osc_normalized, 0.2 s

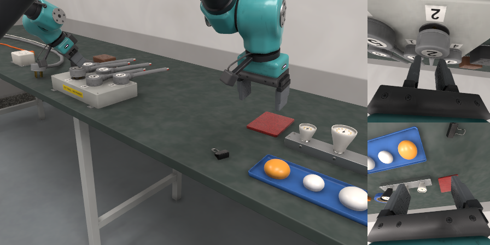R 667 -507 181, 25 -7 -97, 26 97 0, 80. L 867 230 117, 57 -27 -78, 42 91 -1, 30. Camera -27 -646 432, 82 39 -43, 45 -89 3

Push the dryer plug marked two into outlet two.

[0.000, 0.000, 0.000, 0.000, 0.000, 0.000, -0.70, 0.000, 0.000, -0.042, 0.000, 0.000, 0.000, 0.36]
